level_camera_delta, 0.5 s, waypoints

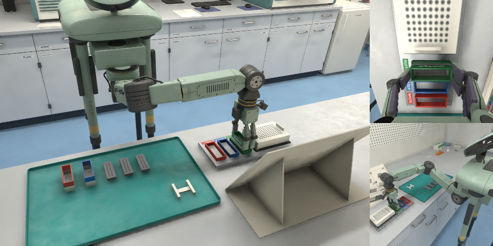R 227 648 910, 0 100 0, 39 0 -92, 84. Base. Camera 1600, 1 54 84, 100 -3 0

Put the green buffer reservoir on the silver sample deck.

R500502500500500500514
